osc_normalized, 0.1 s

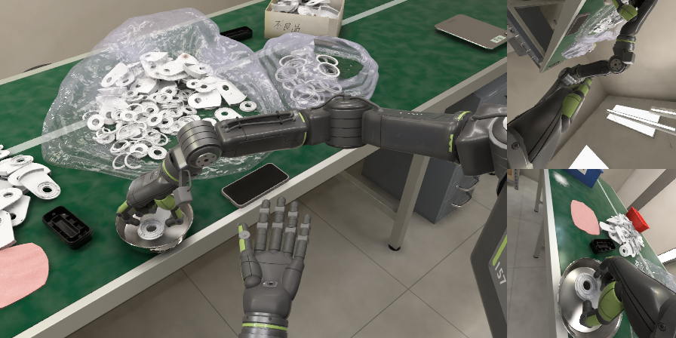R 646 -240 28, 0 -1 -100, 100 9 0, 32, tips 16 15 108, 16 79 109, 6 45 63, -10 43 56, -22 42 51. L 424 -82 258, 11 -47 88, 15 88 45, 28, tips 56 -104 74, 27 -141 101, 5 -153 102, -17 -144 97, -40 -123 85. Camera 381 359 725, 8 -75 -66, -99 -11 0

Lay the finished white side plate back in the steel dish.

[0.002, -0.004, -0.007, 0.000, 0.000, 0.000, 0.66, 0.000, 0.000, 0.000, 0.000, 0.000, 0.000, 0.000, 0.000, 0.000, 0.000, 0.000, 0.000, 0.000, 0.000, 0.000, 0.000, 0.000, 0.000, 0.000, 0.000, 0.000, 0.42, 0.000, 0.000, 0.000, 0.000, 0.000, 0.000, 0.000, 0.000, 0.000, 0.000, 0.000, 0.000, 0.000, 0.000, 0.000]
